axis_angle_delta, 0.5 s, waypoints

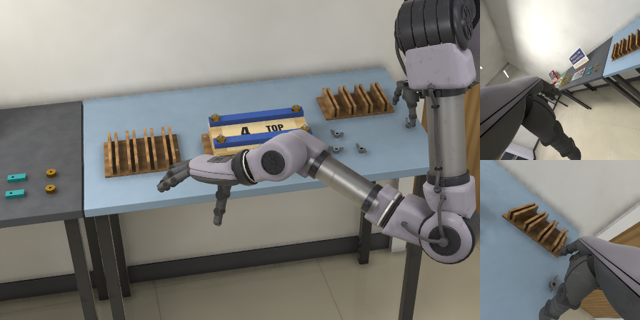R 175 -500 57, 0 0 -100, 53 -85 0, 71, tips 15 -12 123, 26 105 125, 5 43 74, -11 40 66, -27 37 59. L 432 342 310, 41 23 -89, -91 21 -36, 96, tips 15 12 123, 26 -105 124, 5 -106 125, -16 -106 122, -40 -102 103. Base. Camera -102 1398 1264, 31 -75 -59, -93 -36 -3

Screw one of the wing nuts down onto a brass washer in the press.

right position: -1.4 0.4 0.2; rotation: 0.04 -0.01 -1.00 13.3; gripper: 5.1; thumb: 0.0 1.6 0.2; index: -0.1 -1.1 0.1; middle: 0.0 0.0 0.0; ring: 0.0 -0.1 0.0; little: 0.0 0.0 0.0
base: 0.0 0.0 0.0
